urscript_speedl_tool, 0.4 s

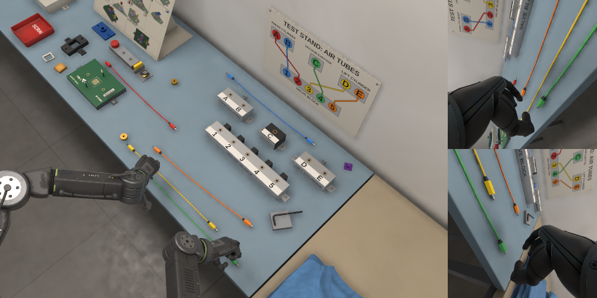R 11 1179 336, 42 83 -37, 67 0 75, 14, tips 14 21 90, 14 58 91, 5 37 62, -9 34 56, -18 33 50. L -263 1179 623, -42 83 37, -67 0 -75, 14, tips 14 -20 90, 15 -56 91, 5 -37 62, -8 -34 55, -18 -33 50. Base. Camera 1235, -1 86 51, 100 1 0

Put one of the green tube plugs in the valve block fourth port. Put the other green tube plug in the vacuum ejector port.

speedl(in_tool([0.024, 0.012, 0.035, 0.05, 0.00, 0.07]), a=5) # right
rq_move(196) # right
set_thumb([0.001, -0.005, 0.000]) # right
set_index([0.000, 0.008, 0.000]) # right
set_middle([0.000, 0.000, 0.000]) # right
set_ring([0.000, 0.000, 0.000]) # right
set_little([0.000, 0.000, 0.000]) # right
speedl(in_tool([0.018, -0.002, 0.039, 0.04, 0.00, 0.07]), a=5) # left
rq_move(213) # left
set_thumb([0.002, -0.005, 0.001]) # left
set_index([0.001, 0.002, 0.002]) # left
set_middle([-0.002, 0.000, 0.001]) # left
set_ring([0.000, 0.000, 0.003]) # left
set_little([0.002, 0.000, 0.003]) # left
set_base([0.000, 0.000, 0.000])
